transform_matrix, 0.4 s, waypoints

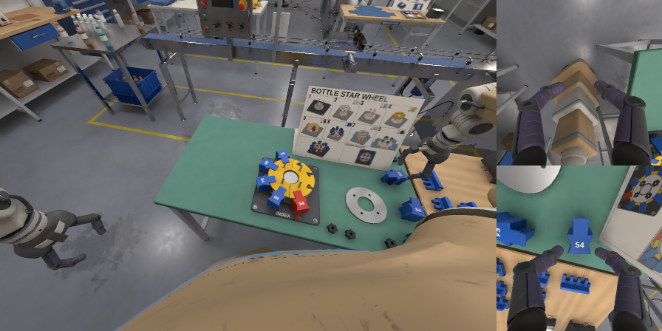R 248 -717 90, 0 0 -100, 96 -27 0, 49, tips 0 -33 146, 0 33 146. L 289 345 153, 0 0 -100, 83 -56 0, 47, tips 0 32 146, 0 -32 146. Base. Head -17 54. Camera 86 -23 623, 55 -17 -81, -30 -95 0
right matrix: 0.271 0.963 -0.002 0.248 0.963 -0.271 0.002 -0.717 0.001 -0.003 -1.000 0.090; gripper: 0.049; thumb: 0.000 -0.033 0.146; index: 0.000 0.033 0.146
left matrix: 0.563 0.826 0.002 0.289 0.826 -0.563 0.003 0.345 0.004 0.000 -1.000 0.153; gripper: 0.047; thumb: 0.000 0.032 0.146; index: 0.000 -0.032 0.146
base: 0.000 0.000 0.000
head: -0.301 0.950

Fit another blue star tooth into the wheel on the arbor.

right matrix: 0.271 0.963 -0.002 0.249 0.963 -0.271 0.002 -0.716 0.001 -0.002 -1.000 0.060; gripper: 0.050
left gripper: 0.048
head: -0.299 0.950
